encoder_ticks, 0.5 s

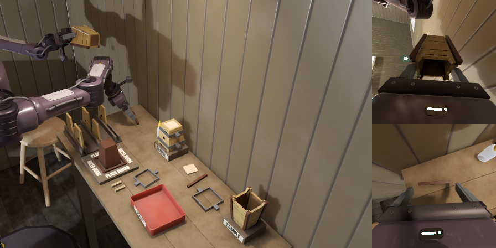R joints 84 -9 -97 52 -73 -30 -18, 623 70 52, 49 -12 -87, -23 -97 0, 110. L joints 62 84 -87 97 54 50 -54, 526 300 359, 41 -82 40, 91 33 -26, 80. Torso joints 724. Base. Camera -15 -1230 1037, 48 65 -59, 82 -57 4
3003,1941,944,2634,1220,1707,1848,110,2751,3005,1061,3150,2666,2612,1433,80,724,0,0,2048

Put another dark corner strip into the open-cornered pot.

2972,1914,915,2544,1287,1724,1783,110,2751,3005,1061,3150,2668,2612,1434,68,724,0,0,2048
